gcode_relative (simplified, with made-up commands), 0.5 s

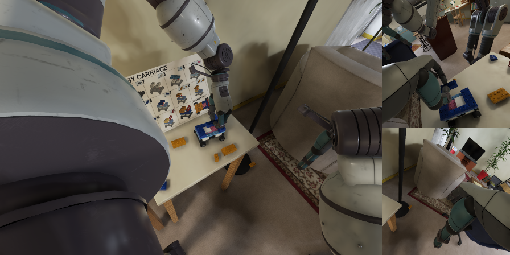R 597 73 998, 0 0 -100, 100 0 0, 119, tips 21 -14 152, 30 130 154, 6 130 155. L 458 390 896, -14 -3 -99, 17 98 -6, 2, tips 24 -42 134, 28 -72 136, 9 -56 78. Base. Head 58 53. Camera 143 62 1457, 31 51 -80, 85 -52 0

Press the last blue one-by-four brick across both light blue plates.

T2 G91 G1 X1.7 Y-0.8 Z-34.9 A0.0 B0.0 C0.0 S0.0
